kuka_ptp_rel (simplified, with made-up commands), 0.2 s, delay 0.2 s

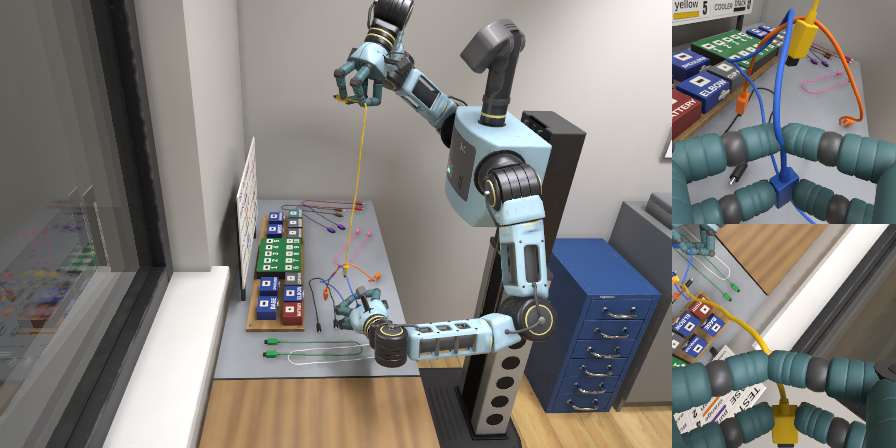R joints 125 -8 -65 61 94 -91 28, 426 172 578, 40 42 -81, 52 63 58, 0, tips 19 -12 106, 19 -2 106, -19 13 108, -19 -13 109. L joints -13 31 14 98 -71 85 -161, 396 232 124, 23 -95 -23, -91 -29 29, 0, tips 19 5 109, 19 -7 109, -19 -12 107, -19 13 108. Torso joints 739. Base. Camera 524 1174 854, -7 -87 -48, -100 6 4

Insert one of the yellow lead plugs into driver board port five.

R: PTP_REL {A1 -0.02, A2 0.07, A3 0.01, A4 0.08, A5 0.01, A6 0.00, A7 0.02}
L: PTP_REL {A1 0.12, A2 0.10, A3 0.07, A4 -0.12, A5 0.06, A6 0.12, A7 0.05}
